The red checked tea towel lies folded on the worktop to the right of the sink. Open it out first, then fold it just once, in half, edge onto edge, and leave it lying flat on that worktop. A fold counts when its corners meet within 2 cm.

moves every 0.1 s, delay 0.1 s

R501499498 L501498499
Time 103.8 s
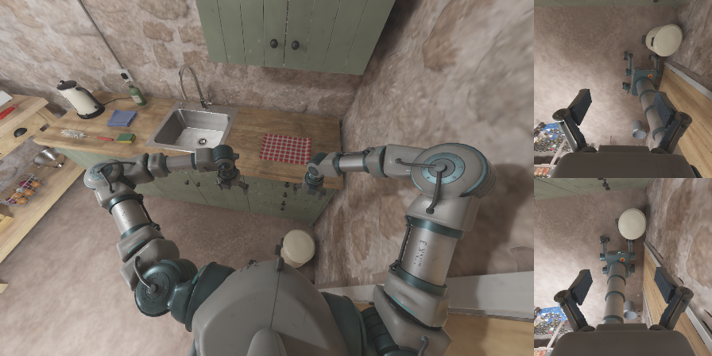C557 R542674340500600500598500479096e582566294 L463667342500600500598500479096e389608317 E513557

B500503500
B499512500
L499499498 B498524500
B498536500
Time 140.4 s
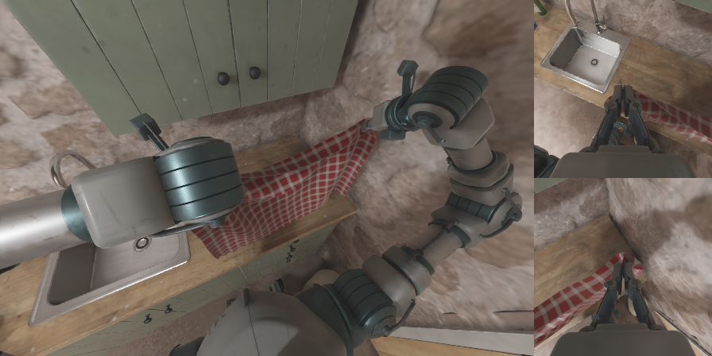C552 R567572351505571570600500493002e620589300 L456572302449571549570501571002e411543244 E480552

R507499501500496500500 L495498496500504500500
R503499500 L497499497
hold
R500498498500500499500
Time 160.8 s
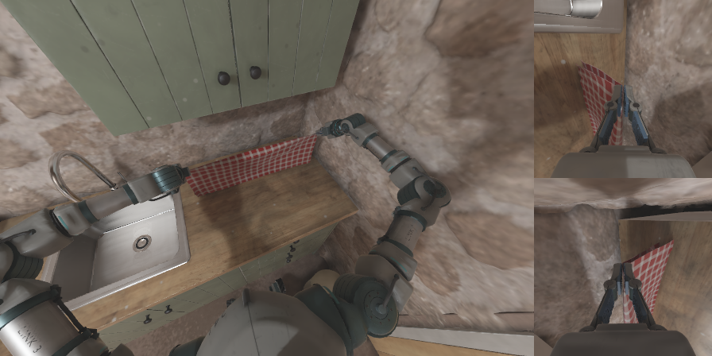C552 R562638427471568567527573438002e612608317 L413637361471568567473427562003e379586263 E480552

R511509470e517507481 L510509470
R510508471499500499500 L510509471498500499500
R510511472498500499500 L510512473
R510516473497500499500 L510517474498499499500
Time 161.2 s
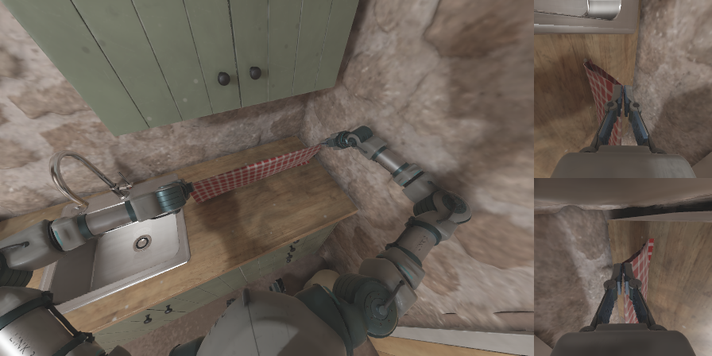C552 R568643415471569566528573437002e621612307 L418642349472569567473428563003e376587260 E480552

R510520474497500499500 L510521474497499499500e500505503
R510523474496500498500 L509524474496500499500e500505503
R511527473495500498500 L509528473495500498500e499509504
R510528473495500498500 L510529473495500497500e500512506
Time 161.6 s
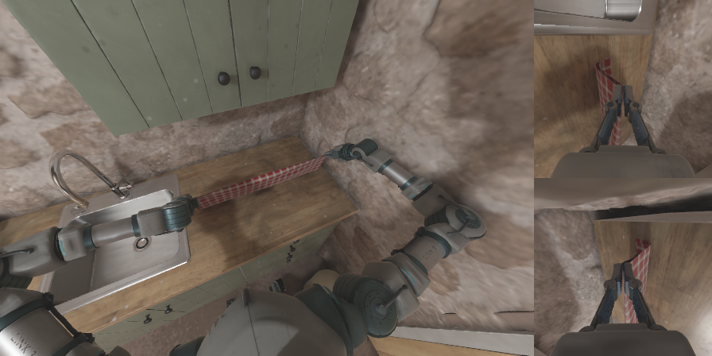C552 R572652404473572563529569434002e627615299 L422651338472572564472430566003e375589260 E480552

R510529472495500498500 L510529472494500498500
R511530471494500498500 L511530471494500498500
R511529471494499498500 L511530471494500497500
R511529471493499497500 L511531471493500497500
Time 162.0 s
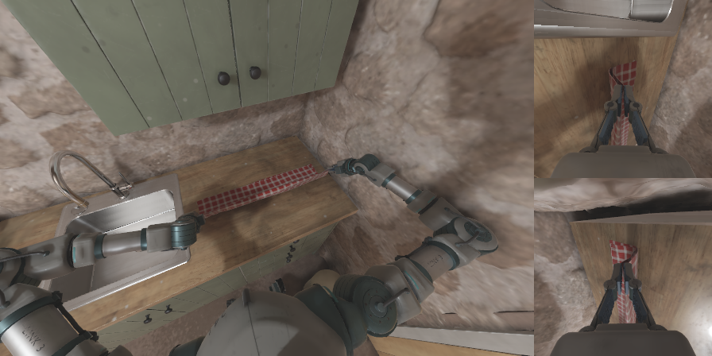C552 R578665392475578558531563428002e631619290 L427665327475578558469437571003e374595262 E480552

R511528472492500496500 L510529471492500497500e502512508
R510526473491500496500 L510527472491500496500e502510507
R509522475490500496500 L510523475490500495500
R509519477490500496500 L508520477490500496500
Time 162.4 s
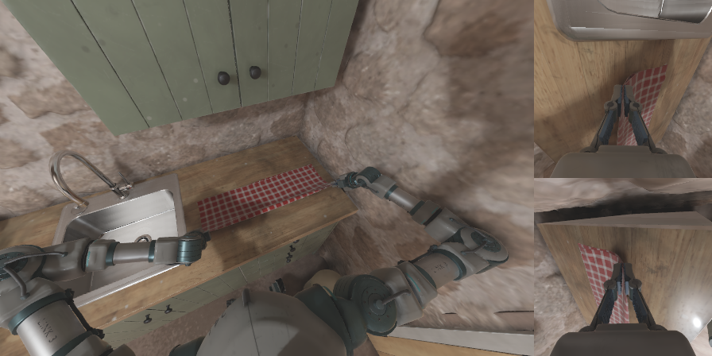C552 R583679381479585548534552422002e633620284 L432678315479585548466447578003e374601265 E480552

R508516479494500497500 L507516479494500498500
R506512482 L506512483498500499500
R504505489e501505493 L504506489
L501501495
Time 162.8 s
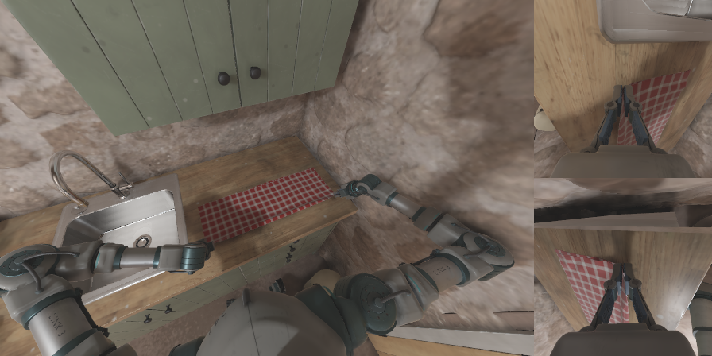C552 R586687372482590540536544418002e634621281 L436686306482590540465456582003e375606267 E480552

R499498499
hold
hold
hold
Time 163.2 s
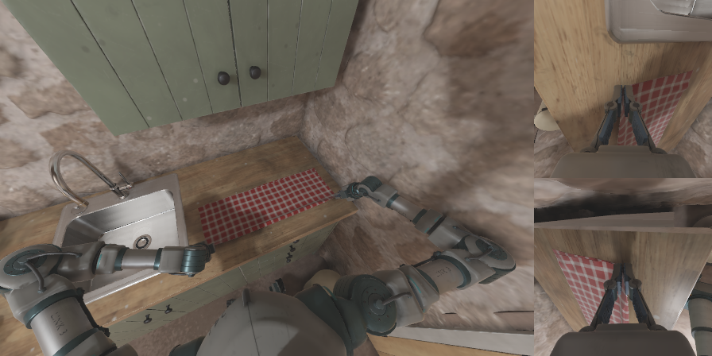C552 R587687371482590540536544418002e635622280 L437687305483590540464456583003e375607267 E480552

R500498499
hold
R500498499
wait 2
R500498499500500500510 L499498498500500500510
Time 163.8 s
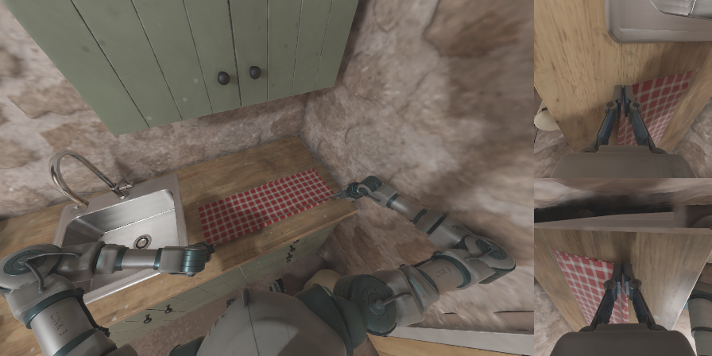C552 R587687371482590540536544418002e635622280 L436687305483590540464456583003e375607267 E480552

hold
R500497498
hold
R500497497499500500513 L500498497500500500513
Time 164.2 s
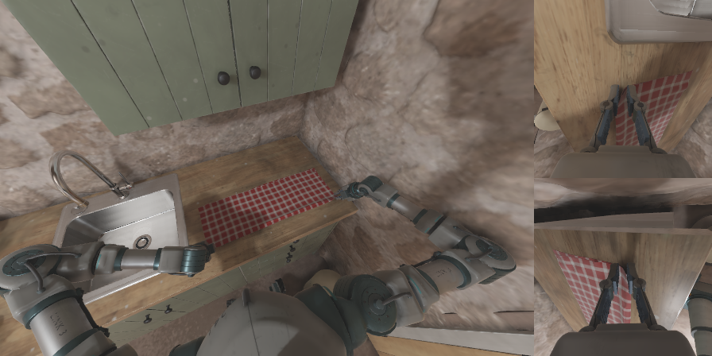C552 R587687371482590540536544418013e635622280 L436687305483590540464456583013e374606267 E480552

R501496494499500499500 L502497494499500499500
R502495491497500498507 L503496491497500498507
R503495489494500497500 L503496489494500498500
R503495489492500497500 L503495490492500497500
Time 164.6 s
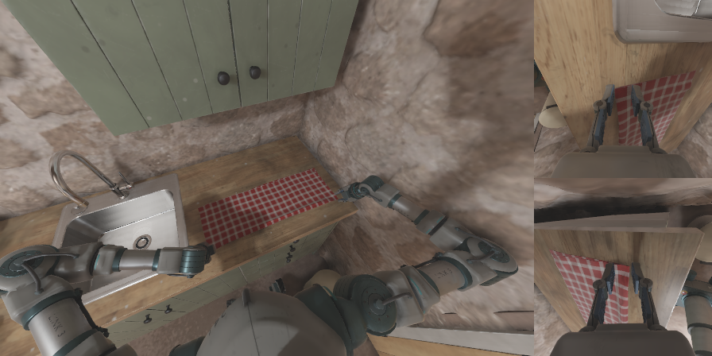C552 R588686369484592536537540416027e635622279 L437686303484592537464460584028e374606267 E480552

R502494492491500496500 L503494492491500496500
R502488496489500495508 L500489495489500496508e499487495
R502480500488500495500 L497481498488500495500
R500470505488500495514 L494471503487500495514
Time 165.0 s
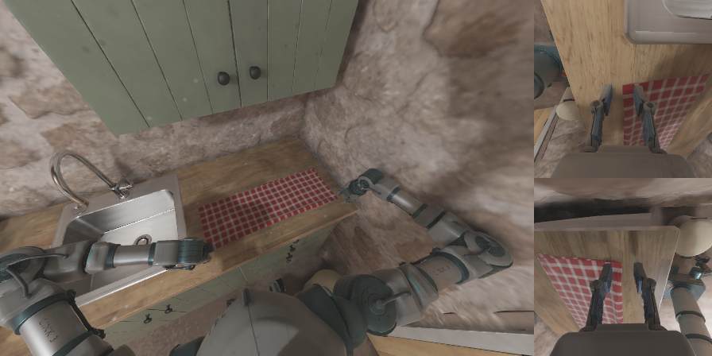C552 R589683366490597522539524411036e634621283 L438682300490597523462475589036e373603265 E480552

R498461510487500494500 L491462508487500495500
R494458519488500495519 L488458516489500495519
R489462529491500496500 L485463526492500496500
R487469533495500497515 L484472531494500498515
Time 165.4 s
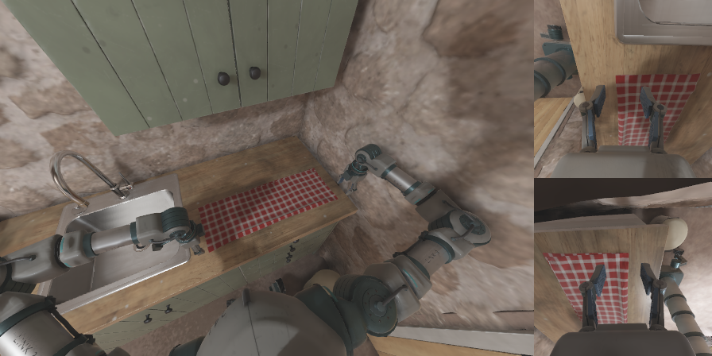C552 R588667373497600505540505409062e628617297 L434666306498600505461494592062e371595259 E480552

R487477532497500498500e474485536 L485478531496500499500e508493509
R489483528498500499507 L487484526499499500507e508494509
R491486523500500499500 L489488521500499500500
R494491514 L493491514
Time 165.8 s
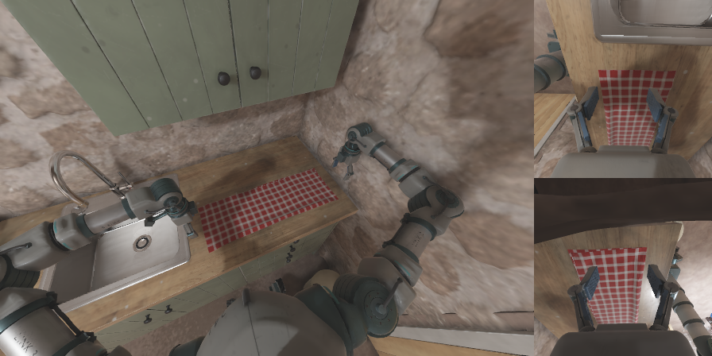C552 R583658387499600499540499408077e617611312 L428658319500600500460500592077e374592260 E480552

R497495505 L496496505
hold
hold
hold
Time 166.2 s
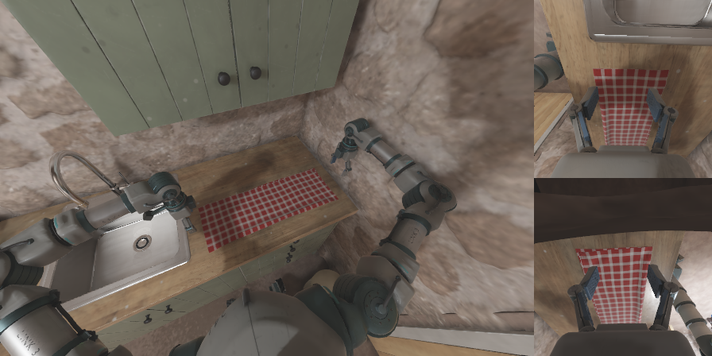C552 R582657390500600500540500408077e614609315 L427656321500600500460500592077e375592262 E480552

hold
hold
hold
hold
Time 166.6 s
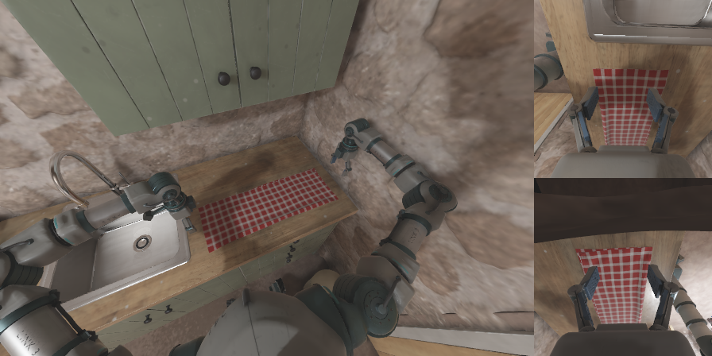C552 R582657390500600500540500408077e614609315 L427656321500600500460500592077e375592262 E480552

hold
hold
hold
hold
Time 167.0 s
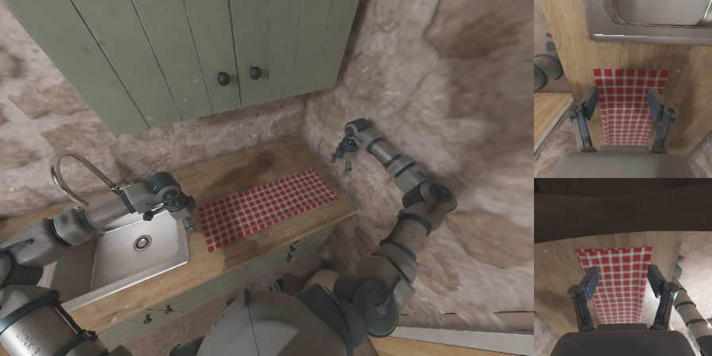C552 R582657390500600500540500408077e614609315 L427656321500600500460500592077e375592262 E480552

done
